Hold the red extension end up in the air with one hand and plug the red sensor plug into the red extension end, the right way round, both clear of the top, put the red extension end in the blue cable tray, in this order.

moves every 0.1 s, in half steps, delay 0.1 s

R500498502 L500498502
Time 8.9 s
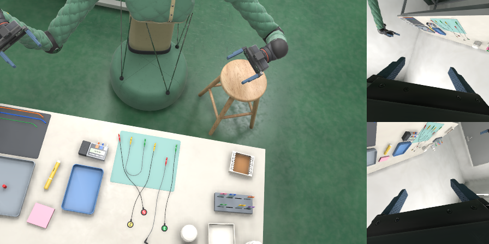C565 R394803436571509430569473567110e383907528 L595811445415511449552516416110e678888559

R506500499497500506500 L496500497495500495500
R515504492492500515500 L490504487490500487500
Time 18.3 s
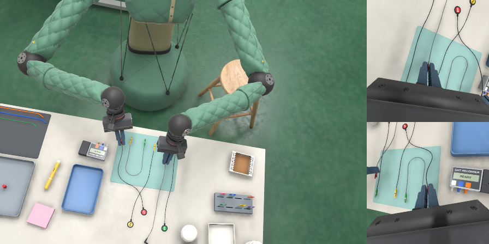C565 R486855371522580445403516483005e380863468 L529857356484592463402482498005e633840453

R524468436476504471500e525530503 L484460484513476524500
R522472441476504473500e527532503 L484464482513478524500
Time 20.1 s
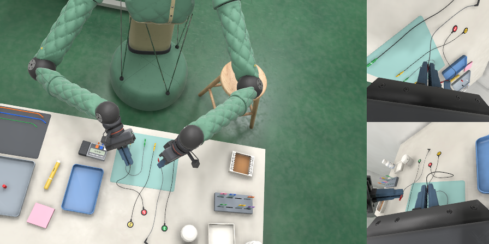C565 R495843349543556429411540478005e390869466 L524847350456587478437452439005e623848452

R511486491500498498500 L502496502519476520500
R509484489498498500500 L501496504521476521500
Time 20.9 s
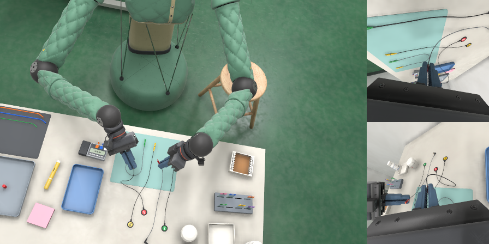C565 R498838343547554430413542474005e393866461 L523847350439578487477466409005e619857454

R511484489500498500500 L494488499526478517500
R509484491 L494486497526478517500
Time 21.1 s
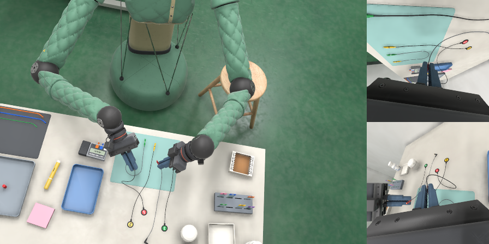C565 R499837342547554430413542474005e394865460 L523846350436576489484472405005e618857454

R509484491500498498500 L494486497528480516500
R509484491498498498500 L492484497528480516500
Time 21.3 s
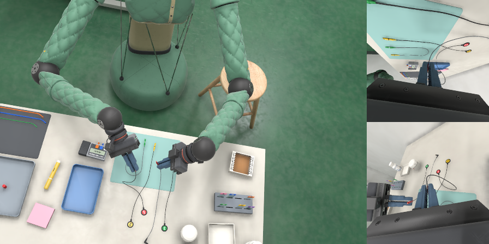C565 R500836341548554430413542473005e395864459 L522845349432573491493481402005e616858454

R509482489498496498500 L492484497528480514500
R511482489e522498485 L492484497530480514500
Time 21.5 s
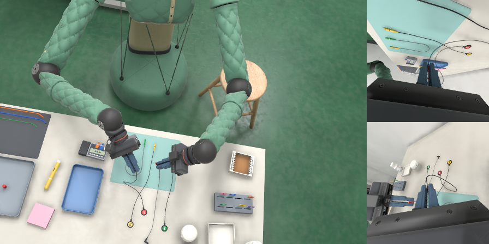C565 R501834339549553431414542471005e396863457 L520844349428569494503494400005e613859454

R511482489e524500485 L494484497530482514500
R511486491498498500500 L494486497530484514500
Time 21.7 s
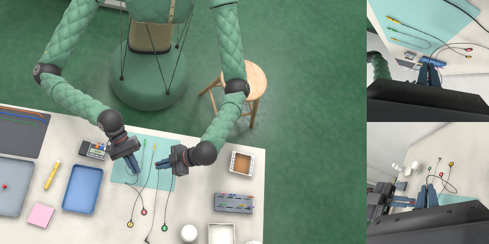C565 R502833338550553431414543471005e397863457 L520842348425566496509504400005e612859453

R511486491 L492484497530484512500
R511484491500498498500 L492484497532484512500
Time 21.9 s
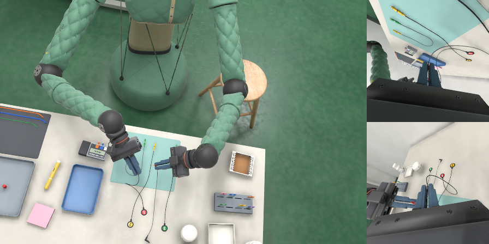C565 R503832336550552431415542470005e399862455 L519841347422562499515518403005e609859453

R511482489500498498500 L492486499532484512500e467500492
R509482489498498500500 L494486497534484512500e465502495
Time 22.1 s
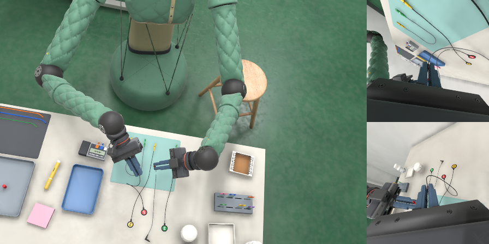C565 R504831335551552431415543469005e400862454 L518840347420559501519528406005e608859452

R511484489498498500500 L492486497534484512500
R511486491 L494484497534486512500
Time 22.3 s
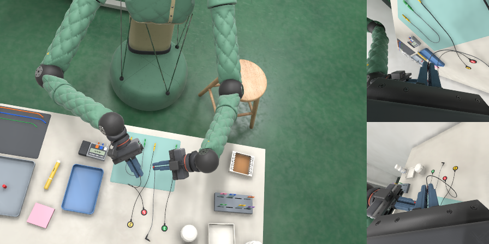C565 R505829333552551432415543468005e401860453 L517839346416554504524543413005e604860452

R513484490500496498500 L492486497534488510500
R511484489 L492486497534488510500
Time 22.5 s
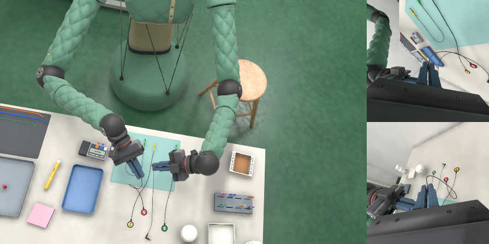C565 R506828332553551432416543467005e403860452 L516837346414550507525555420005e602860451

R509484489498498498500 L492486497536488509500
R511484491498498500500 L492486497536488509500
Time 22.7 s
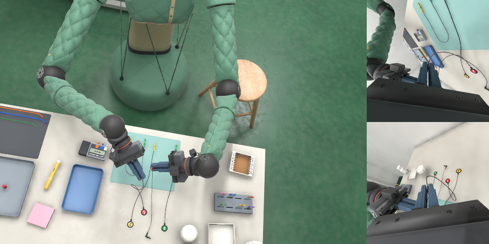C565 R507826330554550432417544466005e404859451 L515836345412546510527566430005e600859451

R511484489498498500500 L490484497536490509500
R510484487 L490484497535490507500
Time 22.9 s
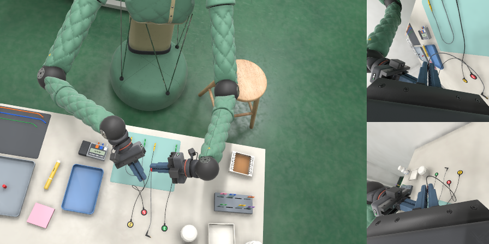C565 R508825329554550433417543465005e405857449 L513835344410542512527576440005e598859450

R512484486500498498500 L491486495529492506500
R514482486 L489484495525494505500
